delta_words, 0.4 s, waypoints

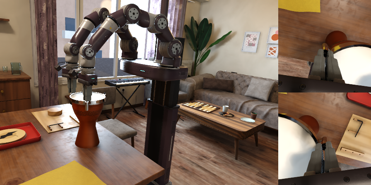R -350 284 1060, 0 100 -1, -93 0 36, 9. L -232 282 926, 0 100 1, -70 -1 71, 8. Base. Camera 575, 2 24 97, 100 -8 0

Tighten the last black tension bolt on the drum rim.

R right 0 ccw 8 open 10 L left 1 down 1 near 1 ccw 8 open 15 B500500500
